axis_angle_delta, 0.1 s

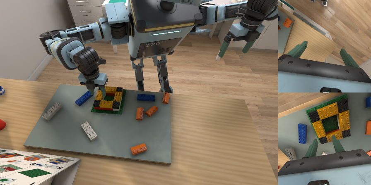R 392 -411 113, 0 0 -100, 42 91 0, 47. L 448 205 280, 0 0 -100, 0 100 0, 110. Base. Camera 889 -331 683, -61 15 -77, 24 97 0

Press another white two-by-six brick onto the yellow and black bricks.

right position: -0.2 -5.1 -0.3; rotation: -0.08 -0.03 -1.00 2.8
left position: 0.0 0.0 0.0
base: 0.0 0.0 0.0
